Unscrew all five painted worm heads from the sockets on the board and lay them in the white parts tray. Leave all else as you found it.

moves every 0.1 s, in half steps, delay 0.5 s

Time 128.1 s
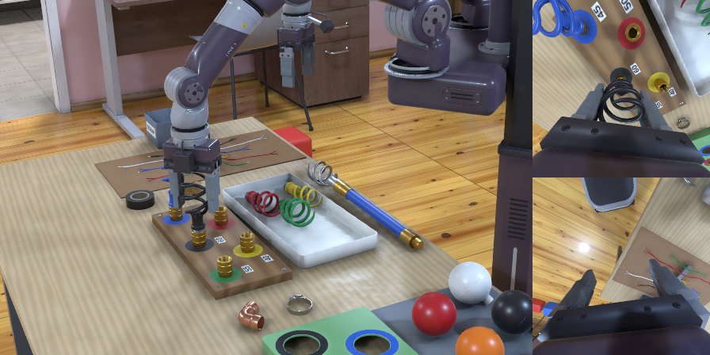C523 R515655758500600500451500413094e562546760 L460671621500600500593501463060e509571647

L506490500500384500500
L506490500500426500500
L506490500500470500500
hold
hold
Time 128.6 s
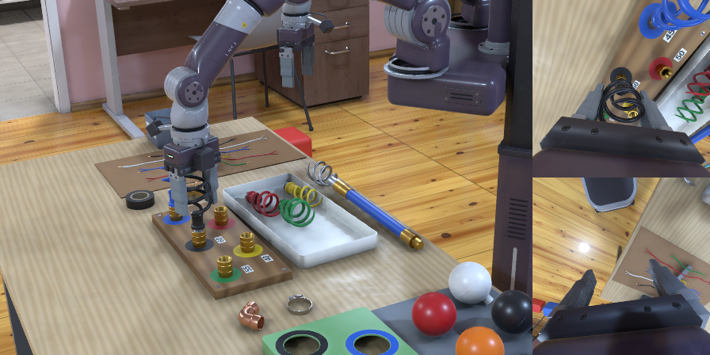C523 R515655758500600500451500413094e562546760 L460670621500600500566500575060e509571647

L506494500500498500512
L506496500500506500500
L504498499500548500500
L502500501500594500500
L499500502500618500500
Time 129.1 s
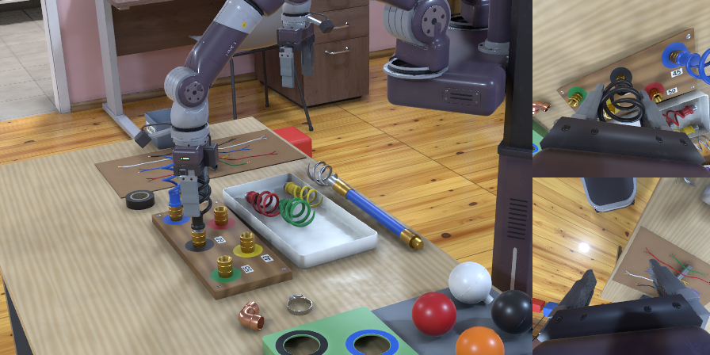C523 R515655758501600500451500413094e562546760 L460670621499600500517500599060e510570647

L502498501500622500500
L502498501502622501500
L504496501502624501500
L504496501500622500500
L502496501500622500500
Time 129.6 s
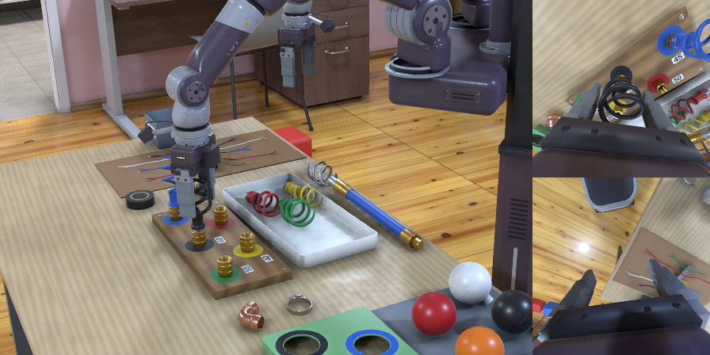C523 R516655758500600500451500413094e562546760 L461670620500600500549500587072e510571647

L502498501500624500500
L502498501500624500500
L504498501500622500500
L504496501502624501500
L502496501502622501500
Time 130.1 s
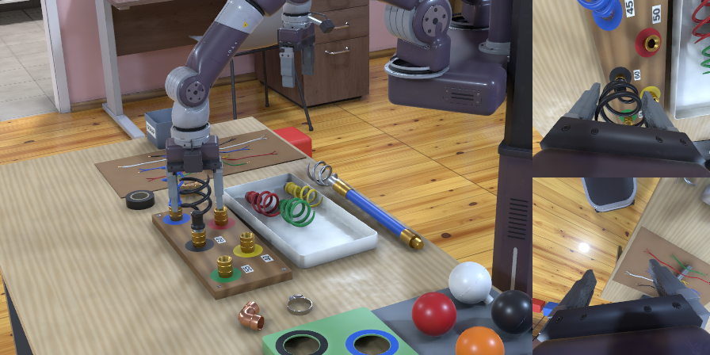C523 R515655758500600500451500413094e562546760 L461670621500600500600500495072e509571647

L502498501500622500500
L502498501500622500500
L504498501500624500500
L503496499500622500500
L502498501500622500500
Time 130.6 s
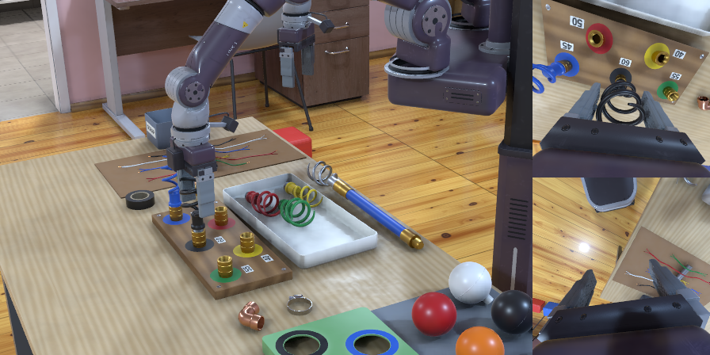C523 R515655758500600500451500413094e562546760 L461670621500600500538500408072e509571647

L502498501502622501500
L504498501502622501500
L504496501499622502500
L504498501499622502500
L502496501500622500500
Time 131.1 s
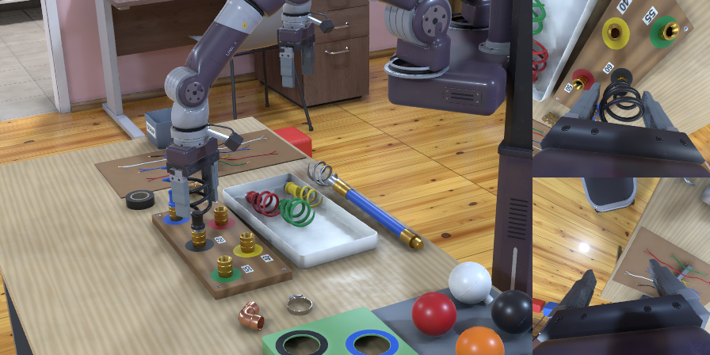C523 R515655758500600500451500413094e562546760 L461670620500600500433500425072e509571647

L502496501502616501482
L502498501502570501500
L504498499500514500500
L504498499500450500500
L504498499498402499500
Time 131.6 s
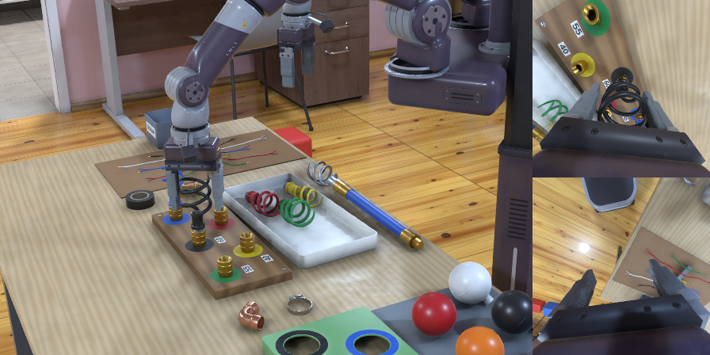C523 R515655758500600500451500413094e562546760 L461670621500600500404500527072e509571647

L504498499498380499494
L504498499498376499500
L506498500498376499500
L506498500498376499500
L506498500500378500500
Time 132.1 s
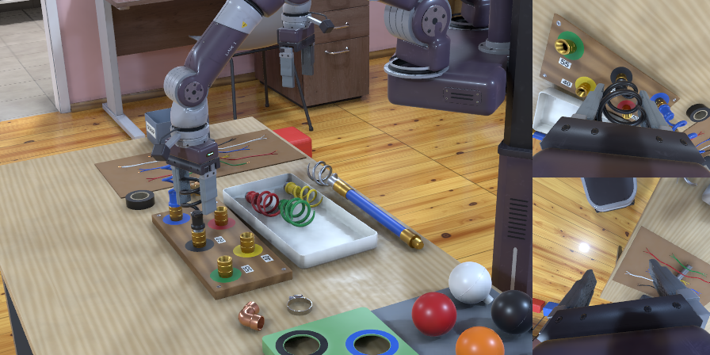C523 R515655758500600500451500413094e562546760 L460670621500600500422500562059e509571647

L506498500500378500500
L506498500500378500500
L506498500500376500500
L506498500500376500500
L506498500498376499500
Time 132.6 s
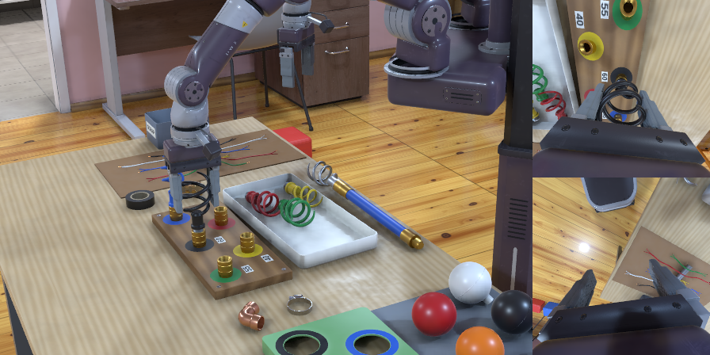C523 R515655758500600500451500413094e562546760 L460670621499600500409500457059e509571647

L506498500499378497500
L506498500499378497500
L506498500498376499500
L506498500498376499500
L506498500498376499500
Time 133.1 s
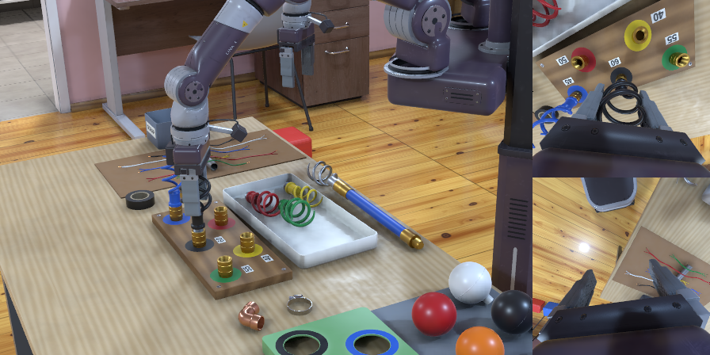C523 R515655758500600500451500413094e562546760 L460670621499600500487500401059e509570647

L506496500499378497500
L506496500499378497500
L506494500499376497500
L506494500501378498500
L506492500501378498500
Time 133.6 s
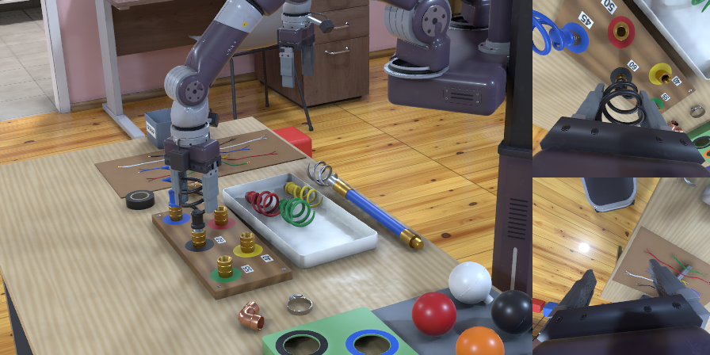C523 R515655758500600500451500413094e562546760 L460670621499600500583501444059e510570647

L506492500501378498500
L506492500500386500500
L506492500500426500500
L506492500500470500500
hold
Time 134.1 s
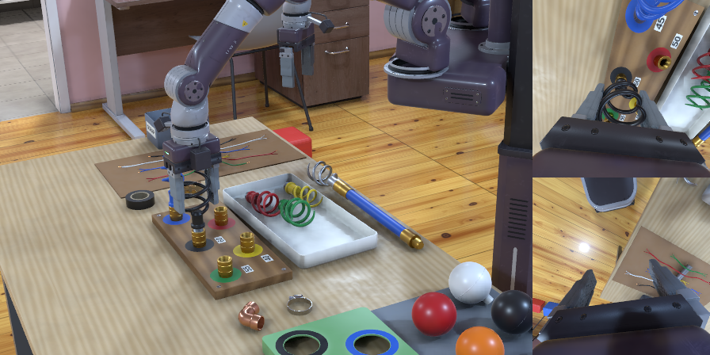C523 R515655758500600500451500413094e562546760 L460670621499600500587501550059e510570647

hold
L506494500500500500513
L506498500500508500500
L504498499500550500500
L502500501500594500500
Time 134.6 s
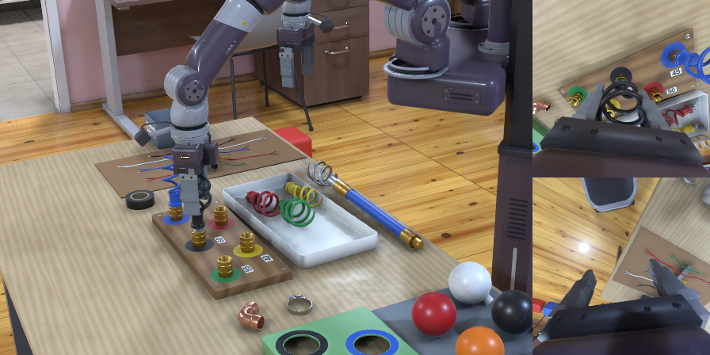C523 R515655758501600500451500413094e562546760 L460670621499600500517500599059e510570647

L499500502500618500500
L501500503500622500500
L502496501502622501500
L504496499502622501500
L504496499500622500500
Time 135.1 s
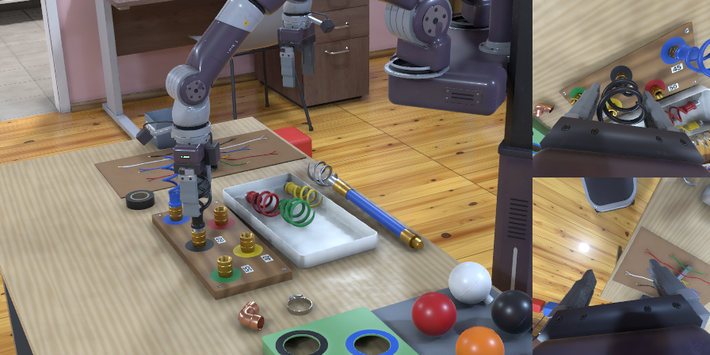C523 R516655758500600500451500413094e562546760 L461670620500600500530500595072e510570647

L502498501500622500500
L501498503500622500500
L502498501502622501500
L504496501502624501500
L504496501500622500500
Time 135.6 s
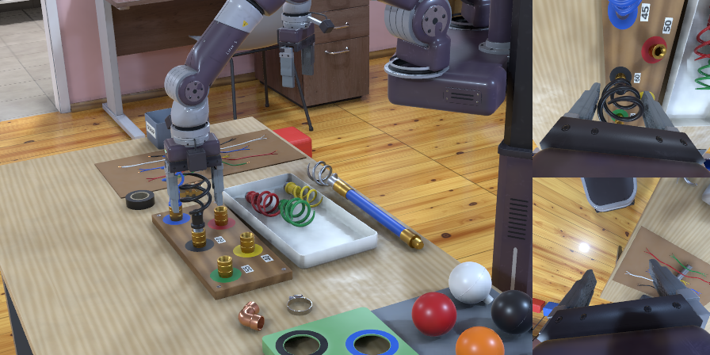C523 R515655758500600500451500413094e562546760 L461670620500600500599500516072e510570647

L504498501500624500500
L502498501500622500500
L502498501500622500500
L502496501500622500500
L504496501502622501500
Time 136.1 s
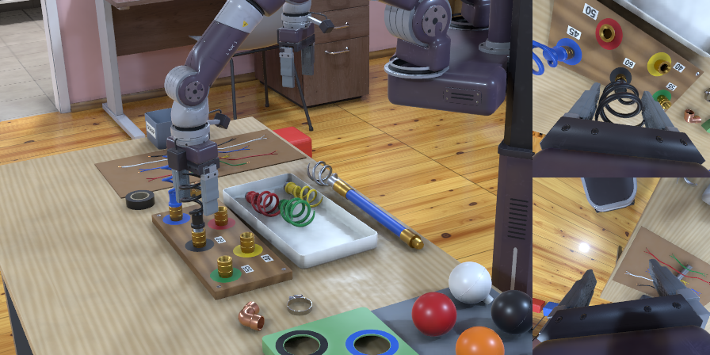C523 R515655758500600500451500413094e562546760 L461670621500600500558501419072e510570647

L502498501502622501500
L503498499500622500500
L502498501499624502500
L504496501501624503500
L504496501502624501500
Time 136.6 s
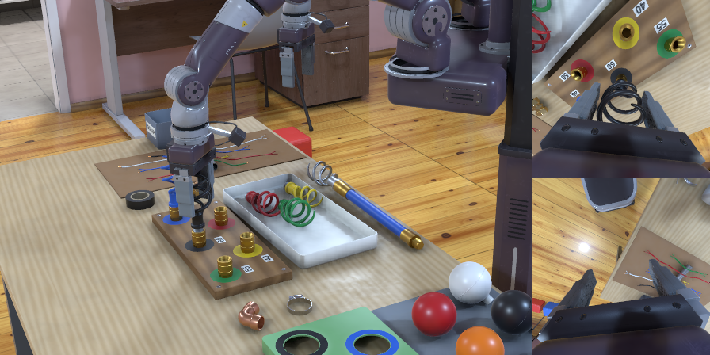C523 R515655758500600500451500413094e562546760 L461670621500600500451500413072e509570647

L504498501500624500500
L502498501500614500482
L502498501500568500500
L502496501499512502500
L504496499499450502500
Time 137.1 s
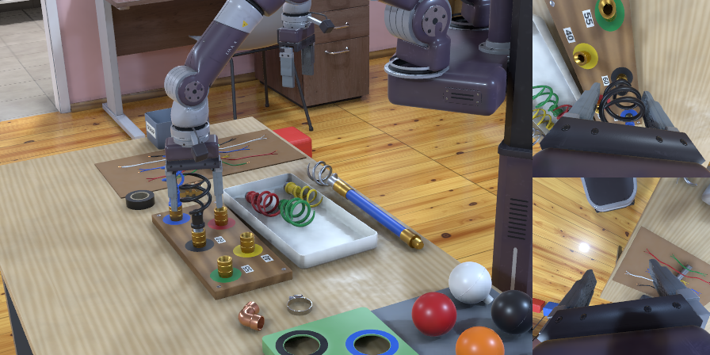C523 R515655758500600500451500413094e562546760 L461670621500600500400500505072e509570647

L504496499500404500500
L504496499500382500493
L504496499498376499504
L504496499498376499500
L505496498498376499500
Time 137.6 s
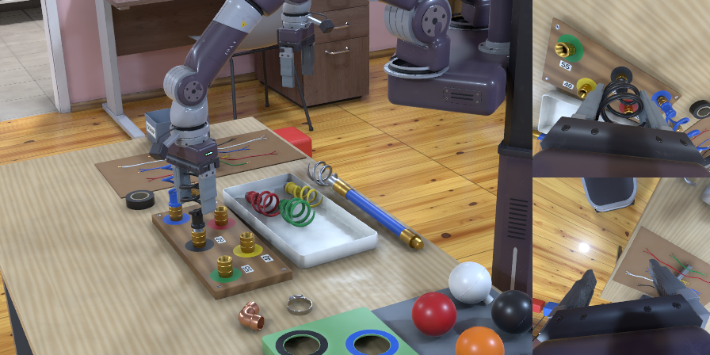C523 R515655758500600500451500413094e562546760 L460670621500600500429500571059e509570647

L507496498498376499500
L507496498499376497500
L506496500501374498500
L506496500501376498500
L506496500501374498500
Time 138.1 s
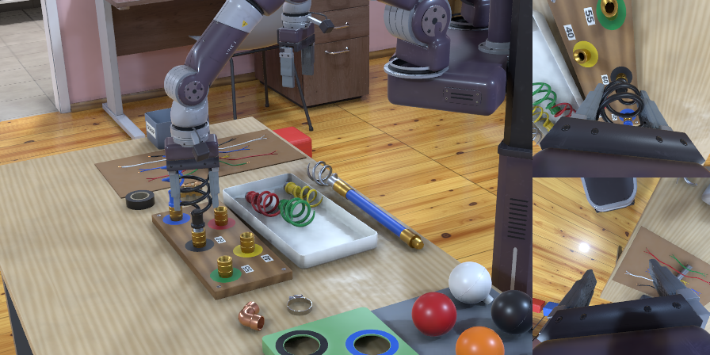C523 R515655758500600500451500413094e562546760 L460670621499600500402499480059e509570647

L504496499500374500500
L504496499500376500500
L504496499500376500500
L504496499500376500500
L504496499500374500500
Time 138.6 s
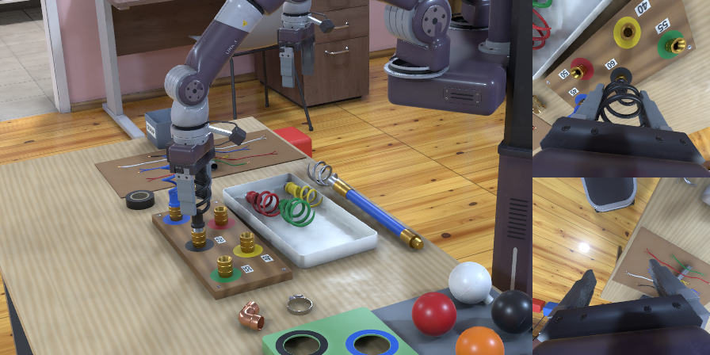C523 R515655758500600500451500413094e562546760 L460670621499600500475500403059e510570647

L504496499498374499500
L505496498498376499500
L505494498499376497500
L505494498499374497500
L507492498499374497500
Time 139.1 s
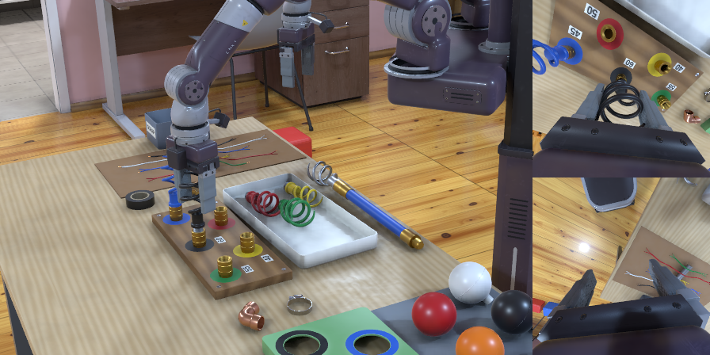C523 R515655758500600500451500413094e562546760 L460670621499600500575501434059e510570647

L507490498499376497500
L507490498499376497500
L506490500501382498500
L506490500500426500500
L506490500500470500500
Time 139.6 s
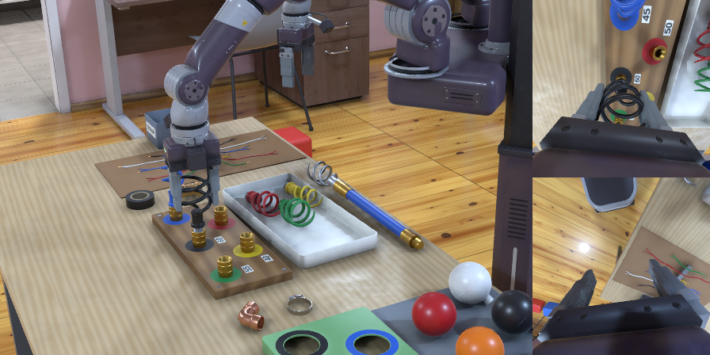C523 R515655758500600500451500413094e562546760 L460669621499600500592501540059e510570647

hold
hold
L506494500500500500513
L506496500500508500500
L506498500500548500500
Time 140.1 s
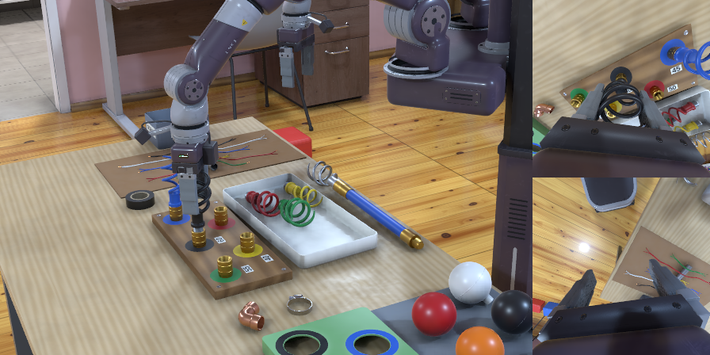C523 R515655758501600500451500413094e562546760 L460669621500600500519500598059e510570647

L502500501500594500500
L500500500500618500500
L502498501500622500500
L504496501502622501500
L504496501502622501500
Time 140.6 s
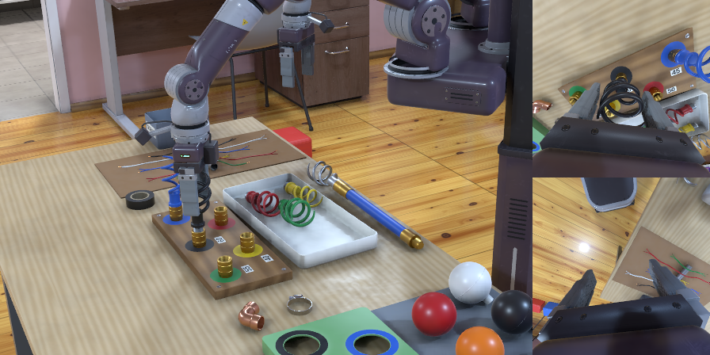C523 R515655758500600500451500413094e562545760 L461669620500600500519500598072e510569647

L502498501500622500500
L502498501500622500500
L502498501500622500500
L502496501500622500500
L504496501500624500500
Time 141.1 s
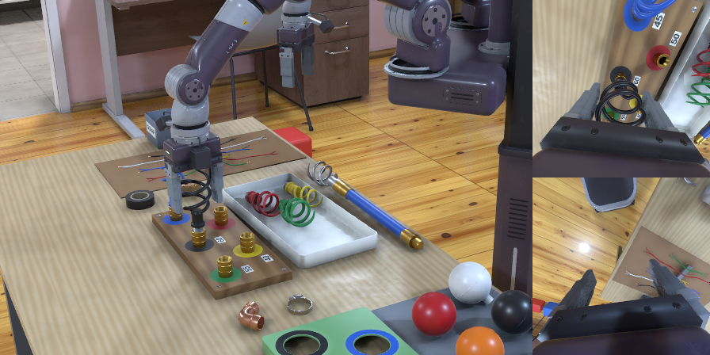C523 R515655758501600500451500413094e562546760 L461669621500600500593500538072e510570647

L504496501502624501500
L504498501502624501500
L502498501500624500500
L502498501500622500500
L502498501500622500500
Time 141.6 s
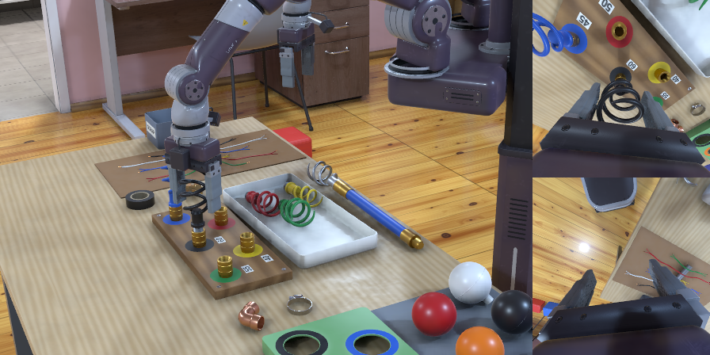C523 R515655758500600500451500413094e562546760 L461669620500600500575500434072e510570647

L504498501500624500500
L504496501500622500500
L502496501500622500500
L502496501502624501500
L502498501502622501500
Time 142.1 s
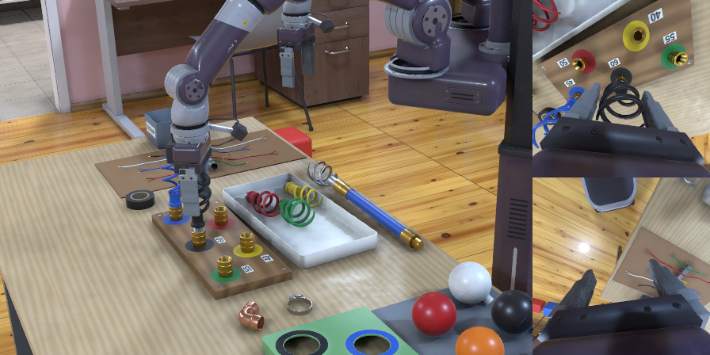C523 R515655758500600500451500413094e562546760 L461669621500600500473500404072e510570647

L503498499501622503500
L504498501499622502500
L504496501500614500482
L502496501500570500500
L503498499500514500500
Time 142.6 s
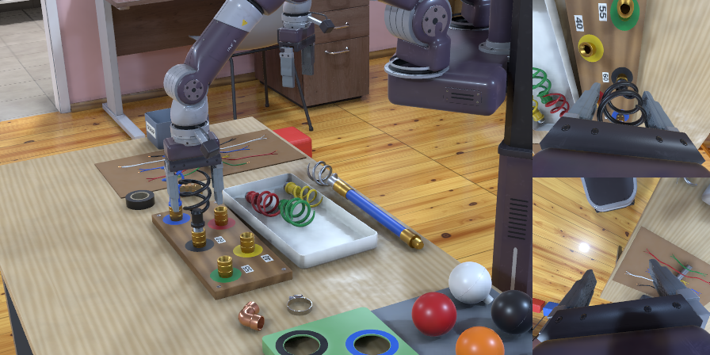C523 R515655758500600500451500413094e562546760 L461669621500600500401500483072e509570647

L504496499500450500500
L504496499500402500500
L504496499498380499493
L504496499498374499504
L505496498498376499500
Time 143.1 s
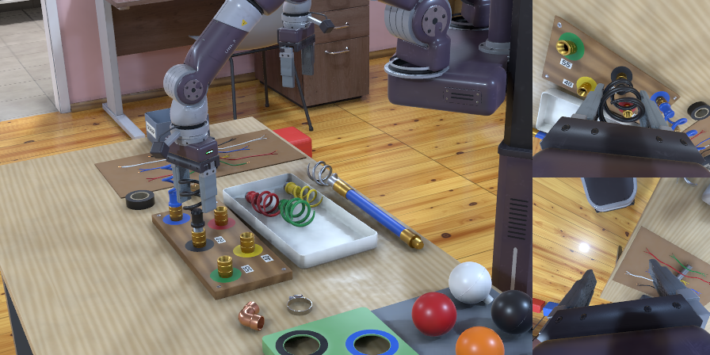C523 R515655758500600500451500413094e562546760 L461669621500600500430500572059e509570647

L505496498498376499500
L505496498498376499500
L506496500500376500500
L506496500500376500500
L506496500500376500500
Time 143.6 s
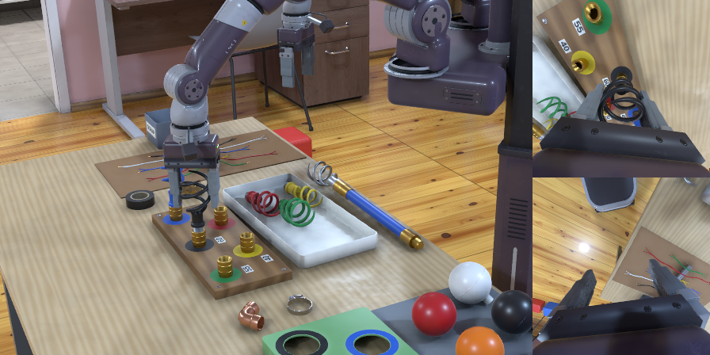C523 R515655758500600500451500413094e562546760 L460669621500600500400500501060e509570647

L506496500500374500500
L506496500500374500500
L506496500501376498500
L506496500501376498500
L506496500498374499500
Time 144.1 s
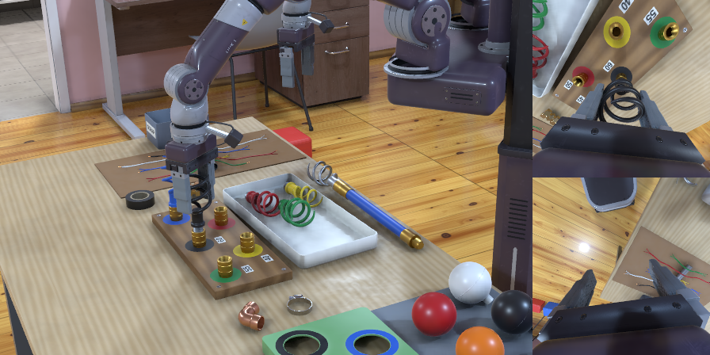C523 R515655758500600500451500413094e562546760 L460669621499600500454500411060e510570647

L506496500498376499500
L506498500498376499500
L506496500498374499500
L506496500501376498500
L506496500501376498500
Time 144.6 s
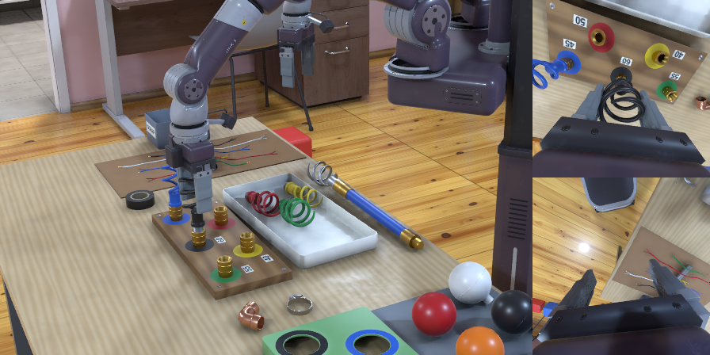C523 R515655758500600500451500413094e562546760 L460669621500600500560501420060e510570647

L506494500501376498500
L506494500499376497500
L506492500499376497500
L504492499500374500500
L504490499500374500500
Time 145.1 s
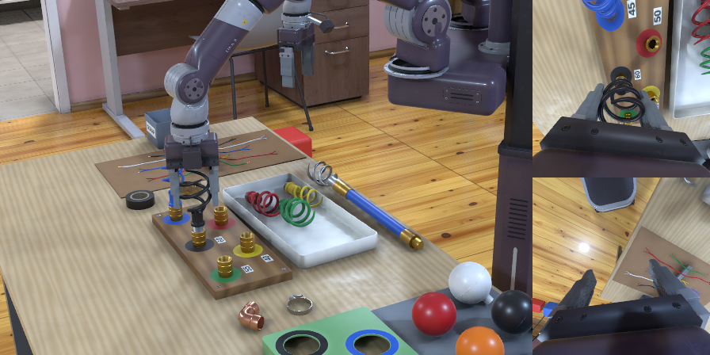C523 R515655758500600500451500413094e562546760 L460669621499600500598501518060e510570647

L504490501500384500500
L504494501498428499500
L502496501498472499500
hold
hold
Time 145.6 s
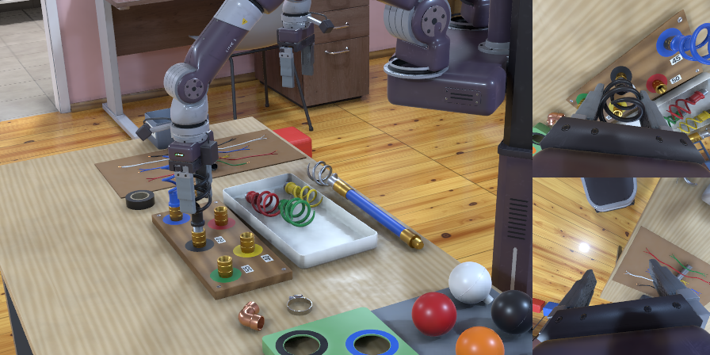C523 R515655758501600500451500413094e562546760 L461669621500600500527500596060e510569647

L504486501500504500500
L508474503502510501500
L525456509503526503500
L546444514505542504500
L579458521512552508500
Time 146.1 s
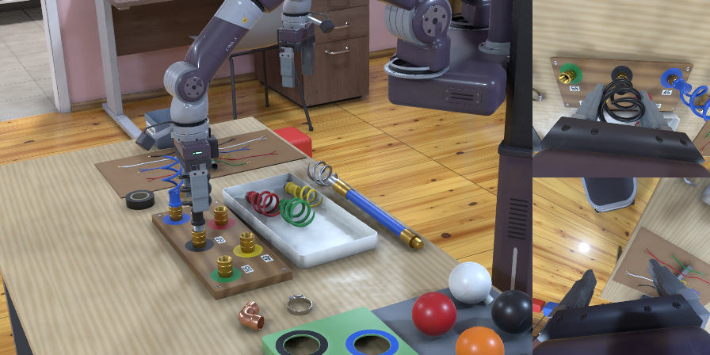C523 R515655758500600500451500413094e562546760 L461668620500600500472500596060e510569647

L605484526521554514500
Re498500499 L620500527529554521500e576466477
L623504524533554526500
L624506522538552532500
L624506522537552538500
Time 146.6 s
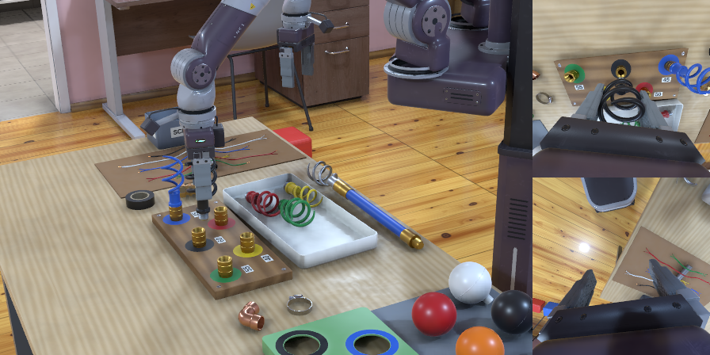C523 R515655758501600500451500413094e562546760 L465661622498600502489498599060e514561648

L623510524536550544500
L619514524533546545500
Re500502500 L610532523528544548500e557554416
Re501504498 L597554521522542548500e544570397
Re501504498 L561576513514538545500e521592395
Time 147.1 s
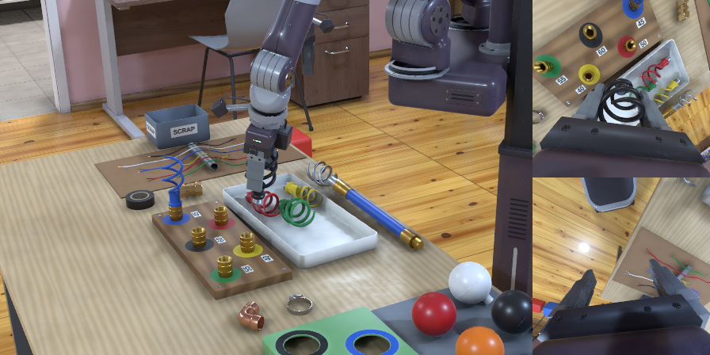C523 R515655758500600500451500413094e562546760 L494661628484594529539479590060e534552642

Re501504498 L527586503508532539500e504602408
Re501504498 L510568501502520524500e497580442
L505540504
L502514505499500504500
L502502505499500502500
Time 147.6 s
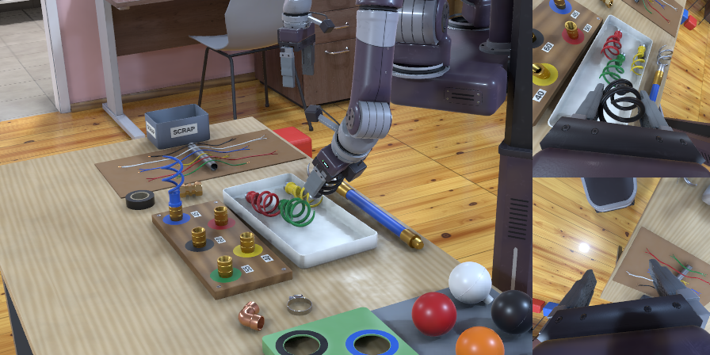C523 R516655758501600500451500413094e562546760 L523668634468573561579486559060e550563623

hold
hold
hold
hold
L502496501500500500512
